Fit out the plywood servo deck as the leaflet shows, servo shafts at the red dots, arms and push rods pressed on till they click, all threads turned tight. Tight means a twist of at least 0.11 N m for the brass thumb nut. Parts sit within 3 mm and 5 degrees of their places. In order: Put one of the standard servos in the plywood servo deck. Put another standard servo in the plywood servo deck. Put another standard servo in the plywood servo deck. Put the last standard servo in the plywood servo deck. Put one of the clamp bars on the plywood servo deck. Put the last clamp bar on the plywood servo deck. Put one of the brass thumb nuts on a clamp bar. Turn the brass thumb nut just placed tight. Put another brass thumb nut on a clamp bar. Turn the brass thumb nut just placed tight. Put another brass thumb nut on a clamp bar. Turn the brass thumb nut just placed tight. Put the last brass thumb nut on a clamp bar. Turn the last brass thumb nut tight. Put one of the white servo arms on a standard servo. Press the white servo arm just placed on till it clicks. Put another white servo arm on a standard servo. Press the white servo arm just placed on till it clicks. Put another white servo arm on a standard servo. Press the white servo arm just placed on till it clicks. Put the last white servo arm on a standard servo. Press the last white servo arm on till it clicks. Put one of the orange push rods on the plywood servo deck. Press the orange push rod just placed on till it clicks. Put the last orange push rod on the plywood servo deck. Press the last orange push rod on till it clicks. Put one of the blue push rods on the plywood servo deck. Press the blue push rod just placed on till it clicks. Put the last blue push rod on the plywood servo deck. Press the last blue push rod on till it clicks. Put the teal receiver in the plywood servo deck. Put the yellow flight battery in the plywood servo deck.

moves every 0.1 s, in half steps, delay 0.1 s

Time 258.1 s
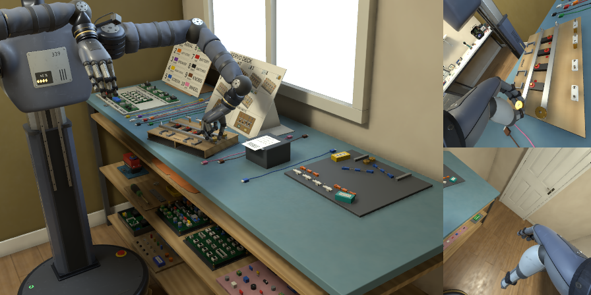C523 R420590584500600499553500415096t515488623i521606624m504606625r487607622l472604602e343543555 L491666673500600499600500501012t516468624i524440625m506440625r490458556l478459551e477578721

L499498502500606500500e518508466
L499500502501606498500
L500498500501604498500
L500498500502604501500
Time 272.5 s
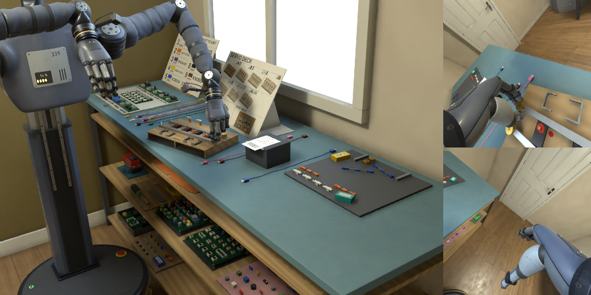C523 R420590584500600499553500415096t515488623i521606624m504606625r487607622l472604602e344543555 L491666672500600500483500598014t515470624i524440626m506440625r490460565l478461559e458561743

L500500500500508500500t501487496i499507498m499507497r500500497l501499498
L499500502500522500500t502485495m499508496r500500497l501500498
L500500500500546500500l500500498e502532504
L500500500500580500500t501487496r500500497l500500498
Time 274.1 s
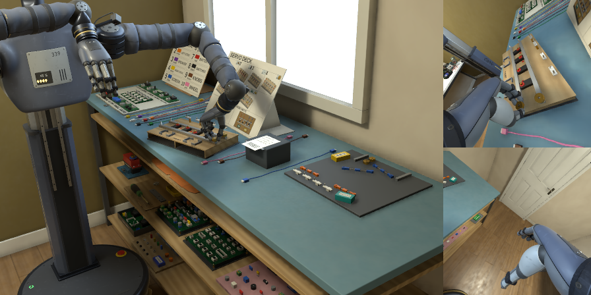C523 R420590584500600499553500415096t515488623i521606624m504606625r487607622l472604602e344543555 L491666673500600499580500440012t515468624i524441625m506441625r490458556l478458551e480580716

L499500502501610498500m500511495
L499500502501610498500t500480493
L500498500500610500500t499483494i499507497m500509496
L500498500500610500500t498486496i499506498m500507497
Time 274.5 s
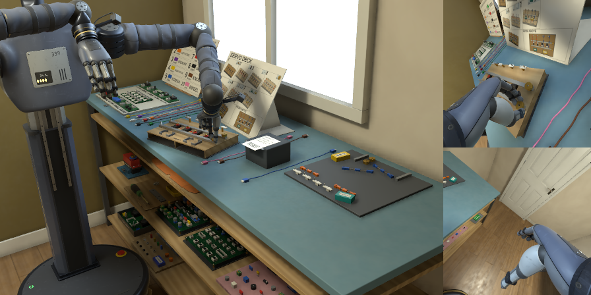C523 R420590584500600499553500415096t515488623i521606624m504606625r487607622l472604602e344542555 L490666673500600500510500400012t516468624i524441625m506441625r490457556l478458551e480580714

L500498500501592498500t497486496
L500498500501562498500t495486495m500506497
L503500499500534500500t494484494i498508497m500507497
Lt494481493i498509496
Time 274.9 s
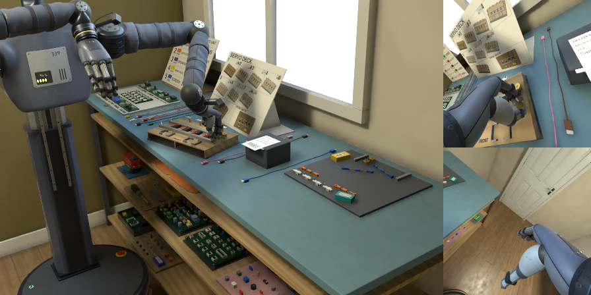C523 R420590584500600499553500415096t515488623i521606624m504606625r487607622l472604602e344543555 L490666673500600500447500415012t518468624i524440625m506442625r490457556l478458551e478579720

Lt494479492i498510496m500508496
L501498498
hold
Lt493480492
hold
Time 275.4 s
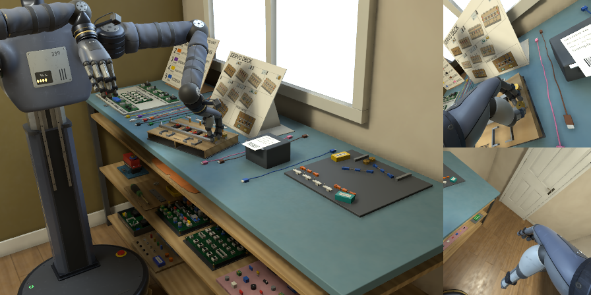C523 R420590584500600499553500415096t515488623i521606624m504606625r487607622l472604602e344543555 L490666673500600500442500418012t518468624i524440625m506442625r490457556l478458551e477579721

L503498499500508500500
L503498499500520500500
L503498499498528499500
L501498498498530499500t492480492i499510497
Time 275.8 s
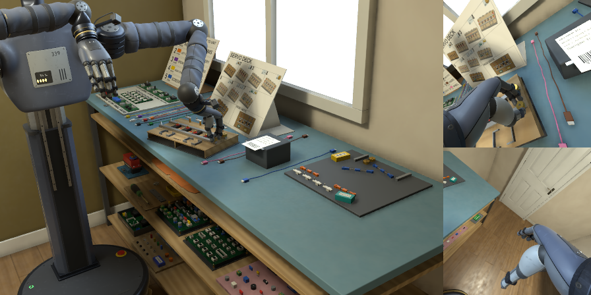C523 R420590584500600499553500415096t515488623i521606624m504606625r487607622l472604602e344542555 L490666673500600500435500424012t518468624i524440625m506442625r490457556l478458551e477578722

L501498498500524500500
hold
hold
Lt491480492
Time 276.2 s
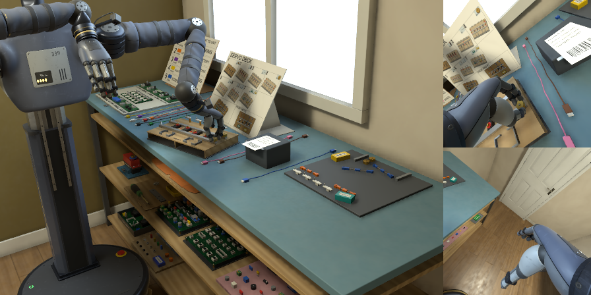C523 R420590584500600499553500415096t515488623i521606624m504606625r487607622l472604602e344542555 L490666673499600500425500434011t518468624i525440625m506442625r490457556l478458551e475577724

hold
hold
L503498499498514499500
L503498499498526499500
L501498498498530499500
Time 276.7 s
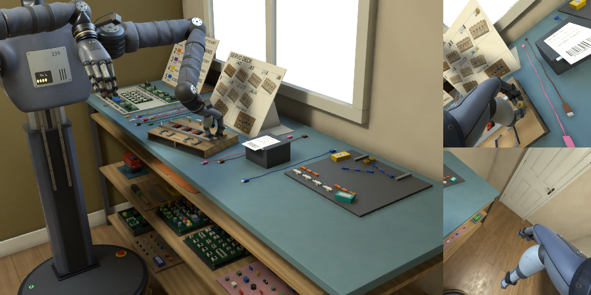C523 R420590584500600499553500415096t515488623i521606624m504606625r487607622l472604602e344542555 L490666673500600500425500434011t517468624i525440625m506442625r490457556l478458551e475577725

L501498498500530500500
L502498497500520500500
L503498495t500482494i497512496m499508497
Lt511486496m499508496
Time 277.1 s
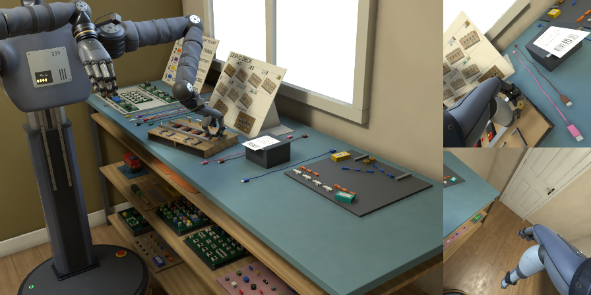C523 R420590585500600499553500415096t515488623i521606624m504606625r487607622l472604602e344543555 L490666674500600501412500452003t505461620i525440625m506445624r490457556l478458551e473575728

Li497511496
Lt512488496i498512496m500508496
hold
L500500493498502499500t511487496
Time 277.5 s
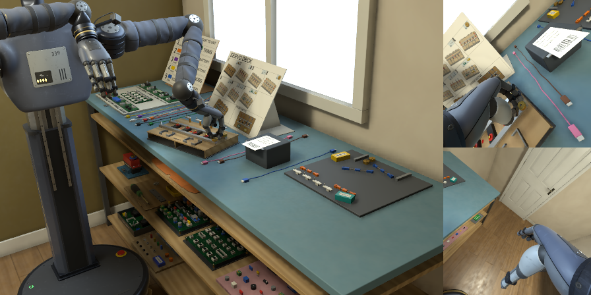C523 R420590584500600499553500415096t515488623i521606624m504606625r487607622l472604602e344542555 L490666674500600501412500452000t505458620i524441625m506446623r490457556l478458551e473575729

Re498500499 L501500491498512499500e494504510
L501500491500524500500
L501500491497530501500
L501500491497530501500
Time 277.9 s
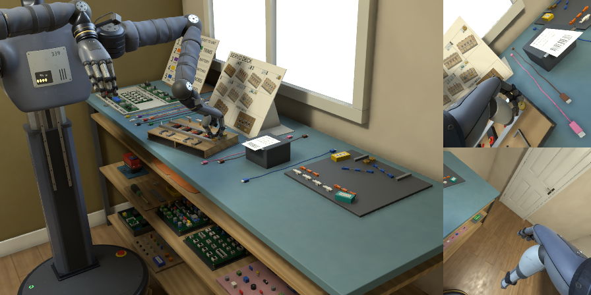C523 R420590585500600499553500415096t515488623i521606624m504606625r487607622l472604602e344543555 L490666674500600501408501460000t506458620i525441625m506447624r490457556l478458551e471575731

L501500491498520499500t511485495i496514495m499508496
L500502488
hold
hold
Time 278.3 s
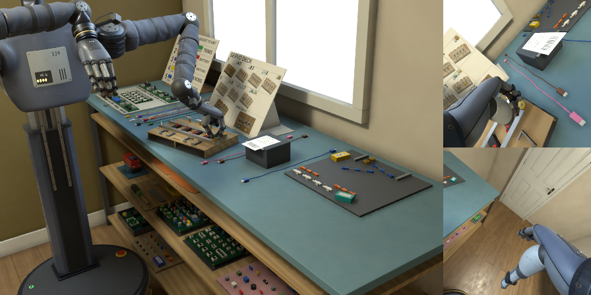C523 R420590585500600499553500415096t515488623i521606624m504606625r487607622l472604602e344542555 L490666674501600501404501473000t506459621i524440626m506448623r490457556l478458551e469573734

Li498514495m499507497
Lt510492498i499509497m500502499r500501502l500501501
Lt508504502i499500499m500492501r500500504l501501503
Lt507513503i500494499m501487501r500502507l501502507
Lt507514503i500493499m501485501l501502506
Lt510513502i500494499m500489501
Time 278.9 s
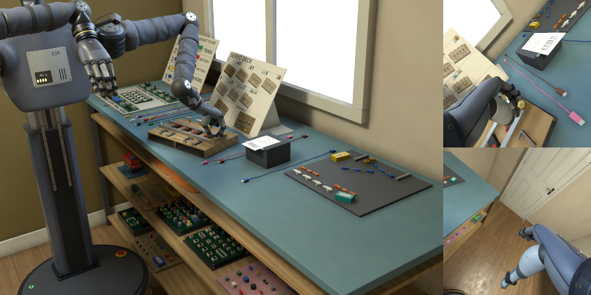C523 R420590585500600499553500415096t515488623i521606624m504606625r487607622l472604602e344542555 L490666674501600500404501474009t507464622i524437625m506442624r490458560l478459554e469573734

L501500498i500497500m500495500r500500502l500501502
Lt502502500m500499500r500500502l500500502
L499498502499496502500t499499500i500501501m500501500r500500502
L497498501499484502500t498498500
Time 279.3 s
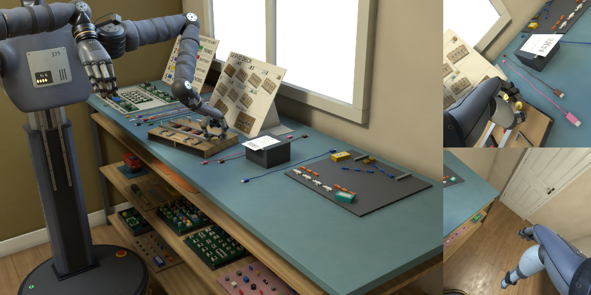C523 R420590584500600499553500415096t515488623i521606624m504606625r487607622l472604602e343542555 L491666672501600500403501474029t517476624i524432625m506432625r490459564l478461559e469573733

L497500501500470500500r500501501
L499500497500442500500
L501500498500418500500
L501500498502406501500
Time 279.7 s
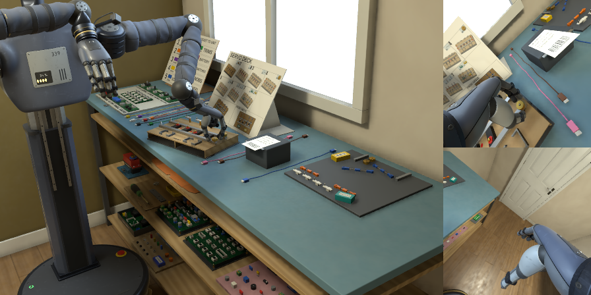C523 R420590584500600499553500415096t515488623i521606624m504606625r487607622l472604602e344542555 L490666673500600499413500451026t515474624i524433626m506433625r490460566l478461560e472575729

L501500498502404501500
L499500497500402500500
L500500500500402500500
L500500500502404501500
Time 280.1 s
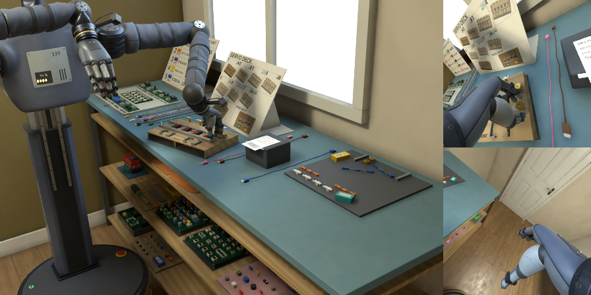C523 R420590584500600499553500415096t515488623i521606624m504606625r487607622l472604602e344542555 L491666672501600499465500406026t515474624i524433626m506433625r490460566l478461560e479580718

L500500500502408501500
L500500500500430500500
L499500502500456500500
L499500502499480502500
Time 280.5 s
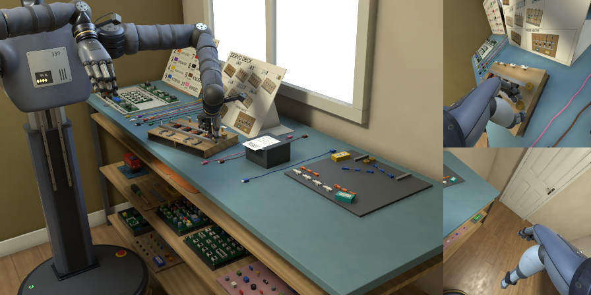C523 R420590584500600499553500415096t515488623i521606624m504606625r487607622l472604602e344542555 L491666672501600500528500404026t515474624i524433626m506433625r490460566l478461560e481581714

hold
L500500500500500500500
hold
hold
Lt500496500i500505500m500504500
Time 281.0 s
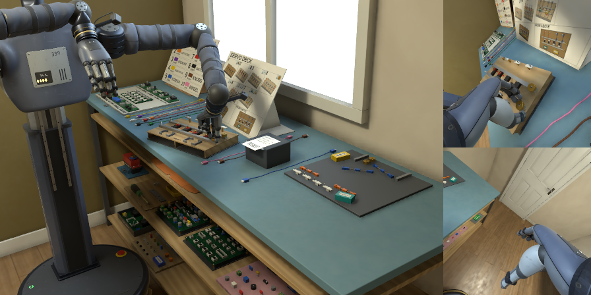C523 R420590584500600499553500415096t515488623i521606624m504606625r487607622l472604602e344542555 L490666672500600500537500407026t515474624i524433626m506433625r490460566l478461560e481581714

Li500506500
Lt500496500i500506500m500505500
Lt500496500i500506499m500505500
Lt500496500i500502499
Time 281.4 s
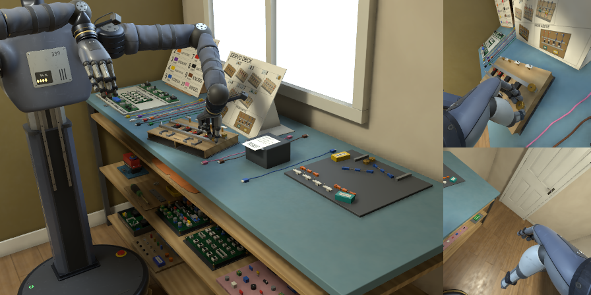C523 R420590584500600499553500415096t515488623i521606624m504606625r487607622l472604602e344542555 L490666673500600500537500407018t515471624i524438626m506437625r490460566l478461560e481581714

Lt500501500m500505500
Lt500498500i499502500m500501500
Lt501488497i499507498m500504498r500500499l501500499
L500500500t502478493i498512497m500508496r500500497l501500497
Lt502480493i498511496
L500500500500502500500t502480493i498512496m499509496r500500497
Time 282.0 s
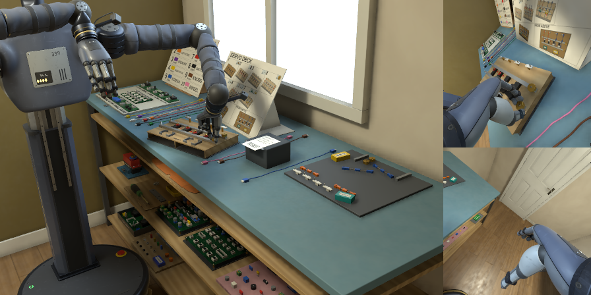C523 R420590584500600499553500415096t515488623i521606624m504606625r487607622l472604602e344542555 L490666673500600500537500407013t515469624i524440626m506440625r490460565l479461559e481581714

L499500502500514500500r500500497l501500497
L499500502500530500500t503481494
L499500502500554500500r500500497
L499500502500574500500t502480493r500499497l500500498
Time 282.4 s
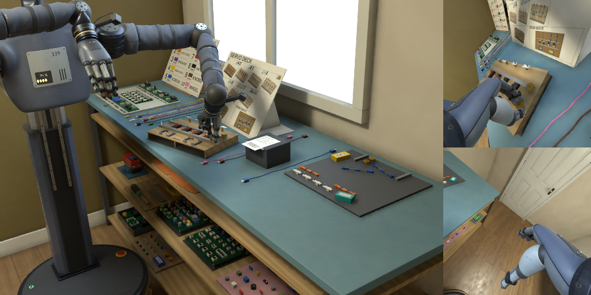C523 R420590584500600499553500415096t515488623i521606624m504606625r487607622l472604602e344542555 L491666673500600500526500404012t515468624i525441625m505441625r490460561l479461555e480581714

L500498500500584500500
L502498501500582500500t498479492i497511496r500499498l500500498
L503498499500564500500t495477491i497514495m501507497r500499498l500499498
L503498499499542497500t493475490i496516494
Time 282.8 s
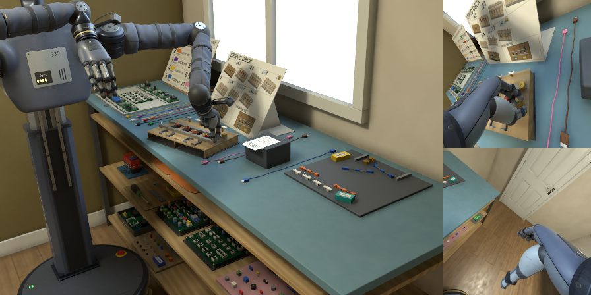C523 R420590584500600499553500415096t515488623i521606624m504606625r487607622l472604602e344542555 L490666673499600500469500405010t522467624i525440626m505444624r490459558l479461553e479580717

L505498499499522497500t490475490i497517494m501506497
L505498499t488475490r499499499l500499499
Li497518493m500505497
Lt486475489r499499499
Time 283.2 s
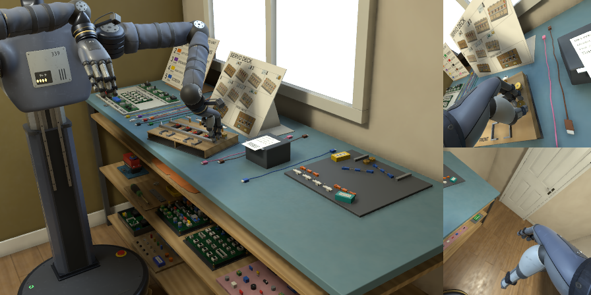C523 R420590584500600499553500415096t515488623i521606624m504606625r487607622l472604602e344542555 L490666673500600500451500413009t525466624i525439626m505445624r490459557l479459551e478579719

hold
Lt485476489r500499499l500499500
L505498499500502500500
L505498499500514500500t484476489r500499500
L505498499498524499500
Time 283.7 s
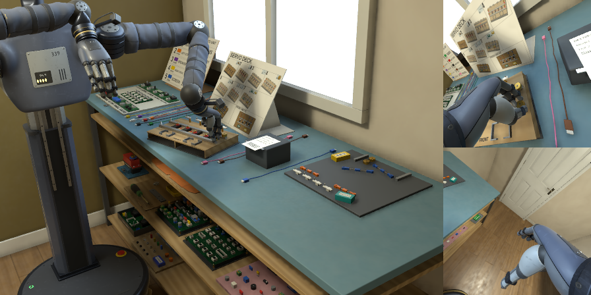C523 R420590584500600499553500415096t515488623i521606624m504606625r487607622l472604602e344542555 L490666673500600500451500413009t523466624i524439626m505445624r490457556l478458551e478579719

L504498500498530499500
L504498498498530499500
L504498498500518500500
hold
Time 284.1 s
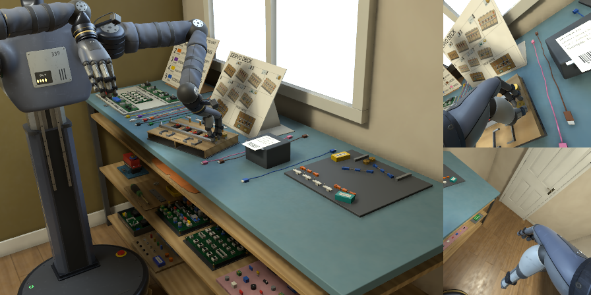C523 R420590584500600499553500415096t515488623i521606624m504606625r487607622l472604602e344542555 L490666673500600500435500424009t523466624i524439626m504445624r490457556l478458551e477578722

L504498498498502499500
hold
hold
Lt493482493i498513495m501504497
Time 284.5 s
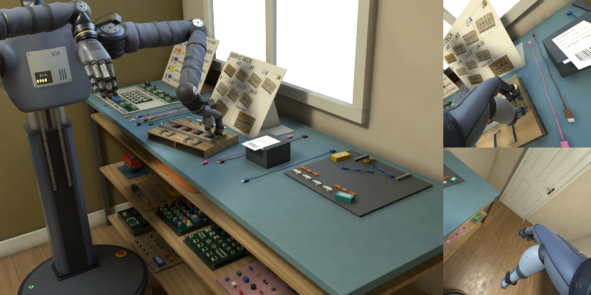C523 R420590584500600499553500415096t515488623i521606624m504606625r487607622l472604602e344542555 L490666673500600500433500426009t523466624i524439626m504445624r490457556l478458551e476578722

Lt495494498i500505499m501501499
Lt500501500i500499500m500499500
Lt499502500i500498500m500498500
Lt498503500i499497500m499496500
Lt498504500i499496500m500495500
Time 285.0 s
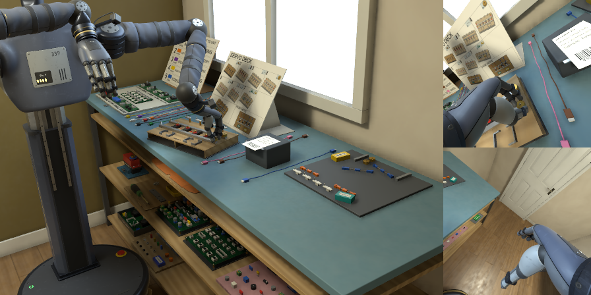C523 R420590584500600499553500415096t515488623i521606624m504606625r487607622l472604602e344542555 L490666673500600500433500426013t525468624i524436626m504444624r490457556l478458551e476578723

Lt494509500i500493499m501487500r500502503l501502503
Lt494507500i500495499m501486500r500503504l500501503
Lt494504500m502490501r500501505l500501504
Lt496500500i501500500m501498501r500501503l500501502
